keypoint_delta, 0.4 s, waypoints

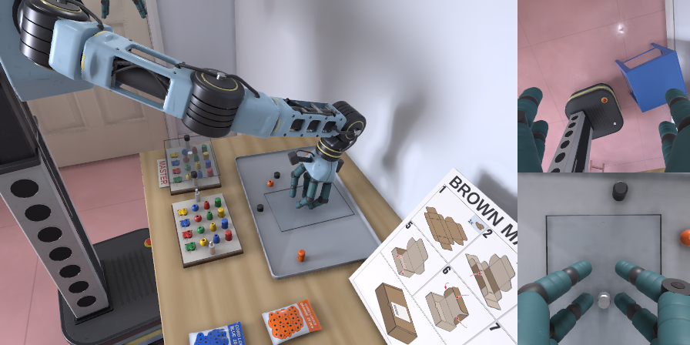R 114 629 639, -33 94 -10, -30 0 95, 21, tips 19 -19 131, 19 19 131, -19 19 131, -19 -19 131. L -464 413 1332, 0 100 0, 100 0 7, 112, tips 19 66 131, 19 -66 131, -19 -66 131, -19 66 131. Base. Camera 660, 1 65 76, 100 -1 0

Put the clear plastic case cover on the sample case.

R500500500497501510504501489t500506500i500495500m500495500r500506500 L500500500 B500500500
